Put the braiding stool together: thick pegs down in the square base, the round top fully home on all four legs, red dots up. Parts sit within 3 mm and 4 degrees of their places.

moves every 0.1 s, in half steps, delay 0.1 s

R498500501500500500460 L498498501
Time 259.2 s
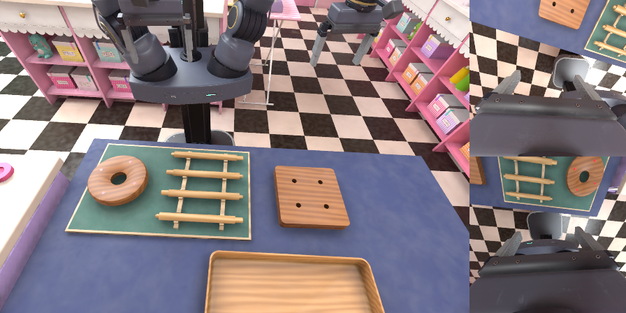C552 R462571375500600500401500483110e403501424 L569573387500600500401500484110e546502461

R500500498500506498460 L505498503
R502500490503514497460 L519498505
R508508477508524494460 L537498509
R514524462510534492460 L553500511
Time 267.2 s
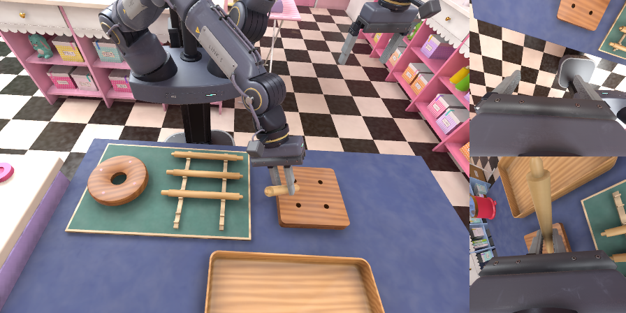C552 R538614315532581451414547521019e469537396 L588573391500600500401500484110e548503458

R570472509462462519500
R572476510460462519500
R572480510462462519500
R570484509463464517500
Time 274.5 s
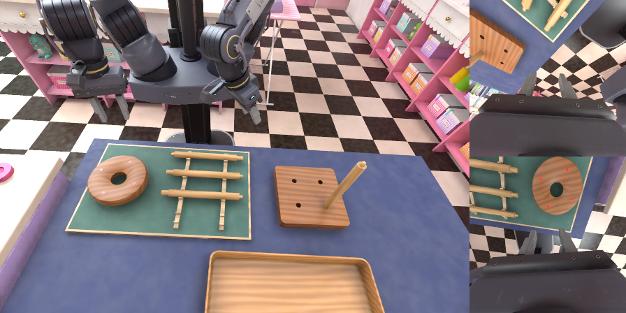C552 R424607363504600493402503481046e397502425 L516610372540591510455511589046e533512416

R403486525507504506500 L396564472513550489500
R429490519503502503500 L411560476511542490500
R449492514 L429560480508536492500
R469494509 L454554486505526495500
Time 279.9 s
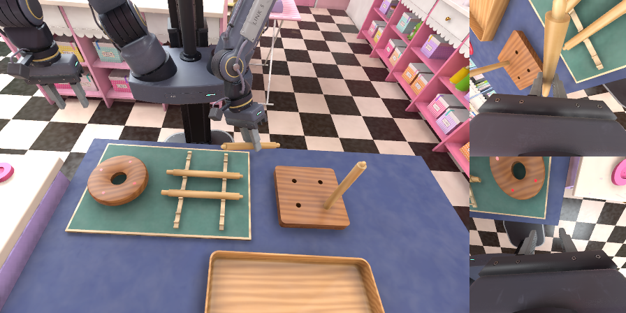C552 R400604370501600500401501483046e390502435 L523621353535587467434549558019e531513415

L571472481460462519500
L570472482461462517500
L570470482461460517500
L570470482463460517500
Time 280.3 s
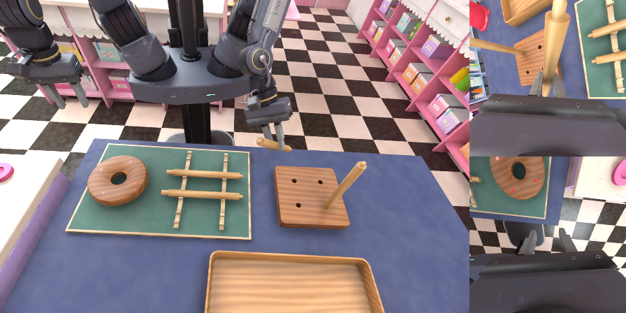C552 R400604370501600500401500483046e390502434 L538615349535581453416550522019e536509423

L572474485462460519500
L574474483460460519500
L572476483461462517500
L572480483461462517500
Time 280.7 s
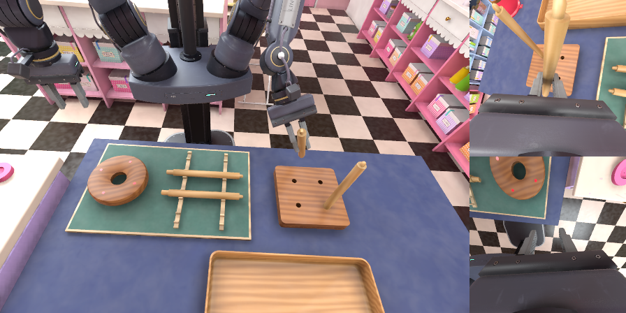C552 R400604370501600500401500483046e390502434 L553610345540571442409538484019e540508427

L570486484460460519500
L569490486460460519500
L563496489465466518500
L552504490469470515500
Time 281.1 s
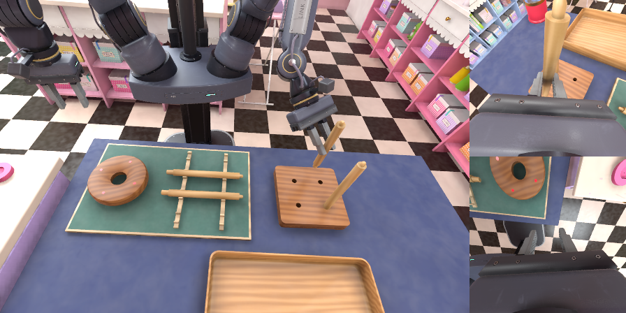C552 R400604370501600500401500483046e390502434 L567608341548560436414518452019e545511427

L539510493475476510500
L526516496482482508500
L515516500488488505500
L506514501493494504500
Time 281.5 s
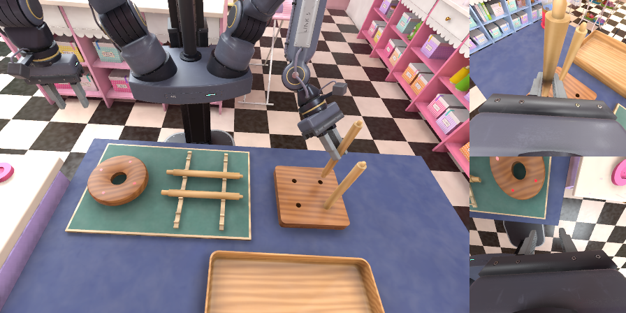C552 R400604370500600500401500483046e390502435 L575611339554554435422502437019e550515423

L503510503
hold
hold
hold
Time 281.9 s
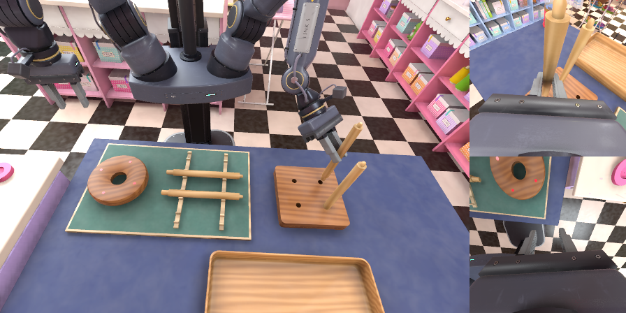C552 R400604370500600500401500483046e390501435 L576613339554553435423500436019e552517421

hold
hold
L498498501
L496498501
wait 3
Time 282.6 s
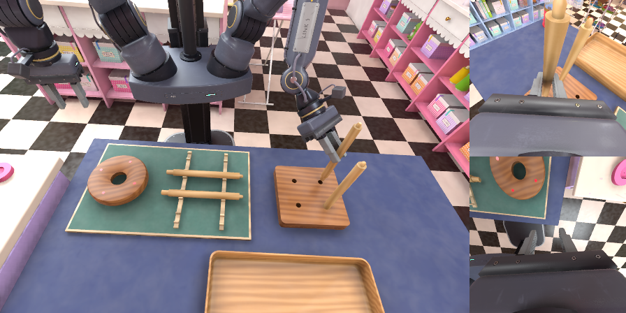C552 R400604370500600500401500483046e390501435 L575612339554553435423500436019e551517421

L500500500
L500504500
L500506500
L500508500
L500510502
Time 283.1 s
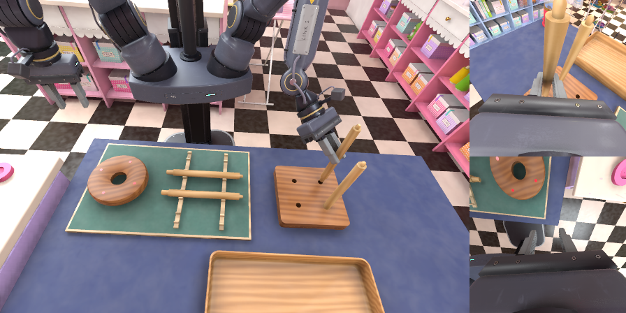C552 R400604370500600500401500483046e390502435 L575614339554553435423500436019e552517420

L500510502
L500510502
L501508502
L501510502
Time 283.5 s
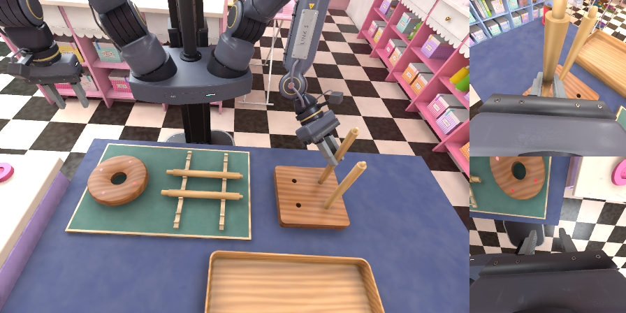C552 R400604370500600500401500483046e390501435 L575616339554553435423500436019e552519419

L500510502
L500510502
L500510502
L500510502
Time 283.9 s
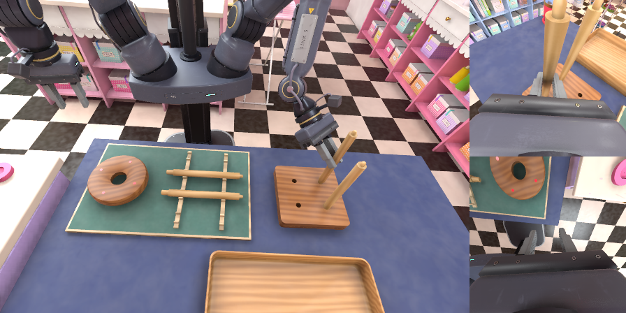C552 R400604370500600500401500483046e390501435 L575619339554553435423500436019e553520417

L500510502
L500510502
L500508502
L500506502
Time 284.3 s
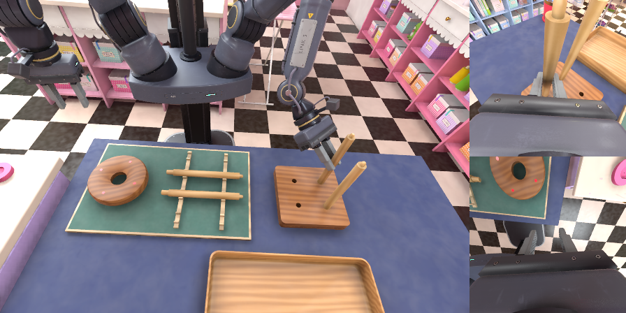C552 R400604370500600500401500483046e390501435 L575621339554553435423500436019e554522415

L500504502500498502527
hold
L500502502500500500500
hold
